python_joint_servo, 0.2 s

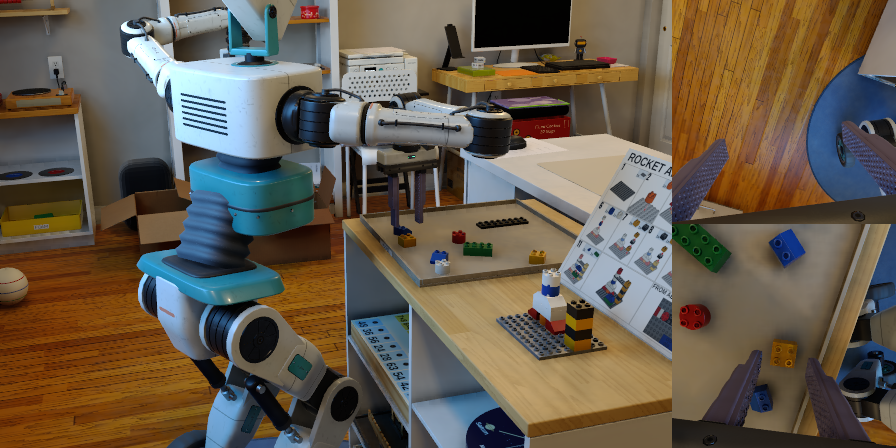R joints 83 55 -87 132 -95 91 7, 331 -197 70, 0 -1 -100, -94 35 -1, 50. L joints -9 110 17 93 110 -97 9, 383 503 238, 0 0 -100, 0 -100 0, 128. Torso joints 243. Base. Camera -940 -1389 640, 63 71 -32, 74 -67 -3
right.servo_j([1.448, 0.959, -1.511, 2.306, -1.655, 1.592, 0.131])
right.gripper.move(0.050)
left.servo_j([-0.151, 1.923, 0.302, 1.623, 1.928, -1.684, 0.156])
left.gripper.move(0.128)
torso.move(0.243)
base.move(0.000, 0.000, 0.000)

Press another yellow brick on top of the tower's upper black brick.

right.servo_j([1.415, 0.957, -1.533, 2.300, -1.702, 1.569, 0.120])
